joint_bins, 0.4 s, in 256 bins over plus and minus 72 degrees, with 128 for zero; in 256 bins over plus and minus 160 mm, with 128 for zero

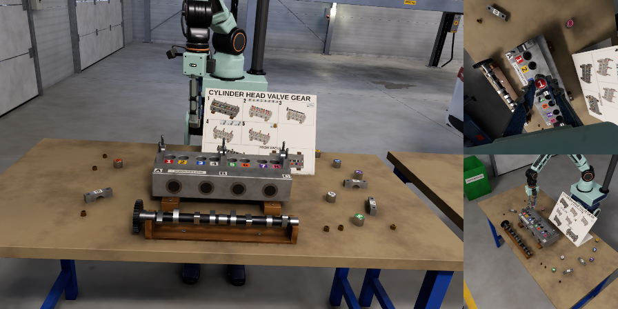R joints 43 37 44 96 -29 59 -70, 533 -108 1058, 0 0 -100, -98 18 0, 29. Torso joints 446. Base. Camera 1583 -66 1387, -92 7 -39, 4 100 7

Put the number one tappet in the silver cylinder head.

132 142 124 119 120 126 106 0 128 128 128 128
